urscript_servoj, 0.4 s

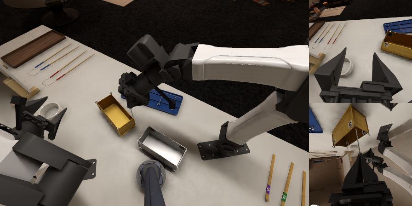R joints 58 -8 113 32 68 -19, 210 40 963, 2 74 -67, -100 6 3, 2. L joints -60 -44 156 52 26 83, 264 312 950, 84 -34 -43, -51 -78 -37, 75. Camera -75 -1 1394, 55 -8 -83, -15 -99 0
servoj([1.0187, -0.1450, 1.9705, 0.5499, 1.1866, -0.3251]) # right
rq_move(248) # right
servoj([-1.0538, -0.7622, 2.7232, 0.9132, 0.4619, 1.4447]) # left
rq_move(0) # left

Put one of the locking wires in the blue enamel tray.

servoj([0.8547, -0.0151, 1.8135, 0.7548, 1.1219, -0.0672]) # right
rq_move(255) # right
